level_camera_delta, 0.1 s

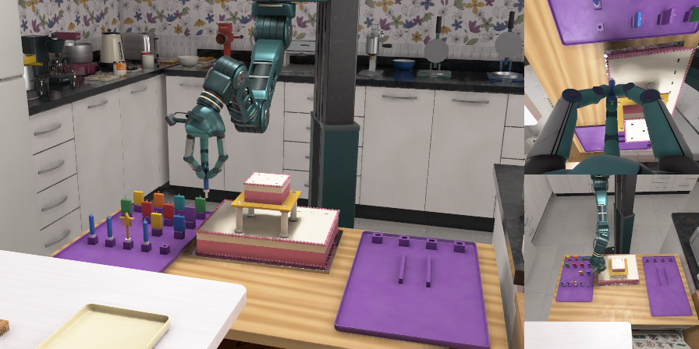R -130 438 1448, 0 100 -1, 78 1 63, 6, tips 0 -11 151, 10 6 152, -10 6 151. Base. Camera 653, 0 29 96, 100 -1 0

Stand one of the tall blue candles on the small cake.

R544472498501488499494t500510495i485492491m513493492 B500500500
